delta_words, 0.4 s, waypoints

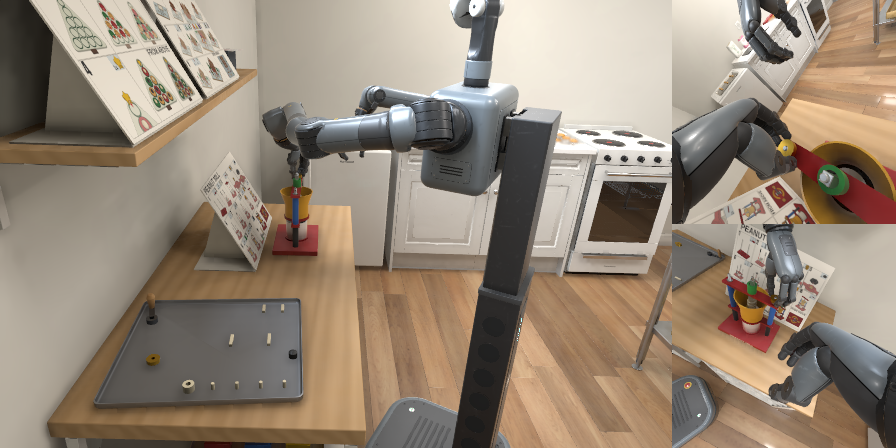R 78 466 1709, 21 94 -27, -98 21 -4, 40, tips 17 18 124, 26 75 125, 6 75 124, -15 75 121. L -115 510 1610, 0 100 -1, -50 -1 -87, 26, tips 16 -25 124, 25 -67 125, 6 -67 124, -14 -43 57. Base. Camera 739, 1 40 92, 100 -3 0

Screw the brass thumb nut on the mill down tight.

R right 0 close 1t500500500i500500500m500500500r500500500 L down 1 ccw 39 open 2t501501500i500499500m500498500r500500500 B500500500
